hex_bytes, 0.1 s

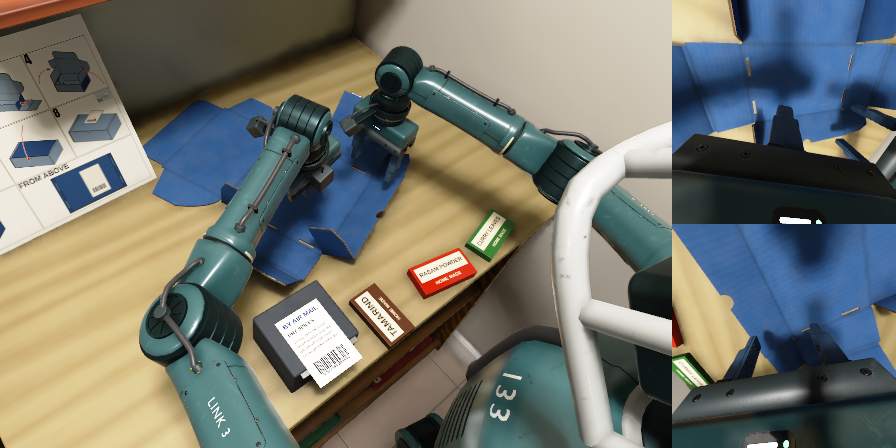R 157 678 644, -1 100 0, -76 0 64, 70. L 34 654 546, 9 96 26, 65 -25 71, 0. Base. Camera 758, 10 80 59, 99 -13 0

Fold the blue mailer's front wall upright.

80D81287B7F980275C5D47D87DB8EA7B57F9745FC6800800800
